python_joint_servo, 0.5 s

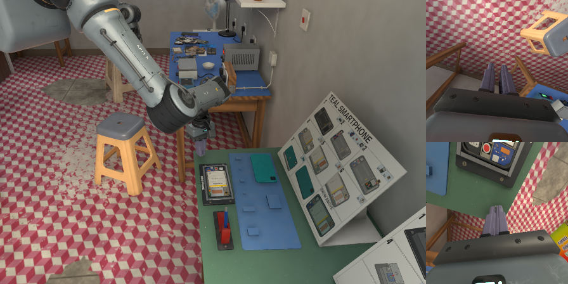R joints 1 44 -20 92 -74 -46 23, 342 -367 24, 0 0 -100, -95 32 0, 2. L joints 74 18 -102 85 -72 -13 119, 455 70 137, -1 0 -100, 62 79 -1, 15. Torso joints 588. Base. Camera -405 -906 721, 68 44 -58, 56 -83 3
right.servo_j([0.026, 0.773, -0.342, 1.601, -1.296, -0.807, 0.398])
right.gripper.move(0.002)
left.servo_j([1.293, 0.312, -1.777, 1.483, -1.257, -0.231, 2.069])
left.gripper.move(0.015)
torso.move(0.588)
base.move(0.000, 0.000, 0.000)

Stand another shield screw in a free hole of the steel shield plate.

right.servo_j([0.037, 0.767, -0.348, 1.610, -1.316, -0.815, 0.424])
right.gripper.move(0.006)
left.servo_j([1.291, 0.312, -1.778, 1.482, -1.256, -0.232, 2.067])
torso.move(0.589)
